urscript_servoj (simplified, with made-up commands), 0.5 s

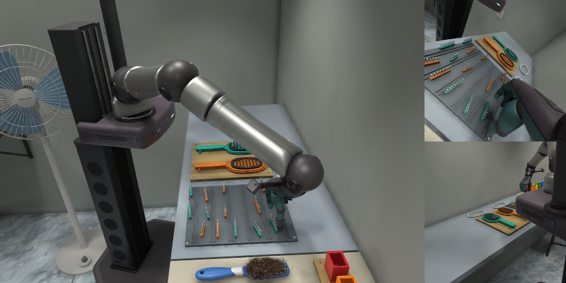R joints 39 74 25 44 -2 93 -140, 562 -223 54, 0 0 -100, -43 90 0, 33, tips 15 14 124, 15 80 125, 7 43 75, -10 40 66, -21 39 59. Torso joints 687. Base. Camera 604 -876 647, -26 83 -49, 96 27 -6
servoj([0.6797, 1.2990, 0.4445, 0.7760, -0.0318, 1.6215, -2.4499])
rq_move(168)
set_thumb([0.015, 0.014, 0.124])
set_index([0.015, 0.080, 0.125])
set_middle([0.007, 0.043, 0.075])
set_ring([-0.010, 0.040, 0.066])
set_little([-0.021, 0.039, 0.059])
set_torso([0.687])
set_base([0.000, 0.000, 0.0000])

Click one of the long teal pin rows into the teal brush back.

servoj([0.6771, 1.3089, 0.4432, 0.7628, -0.0329, 1.6254, -2.4517])
set_middle([0.007, 0.043, 0.074])
set_little([-0.021, 0.039, 0.060])
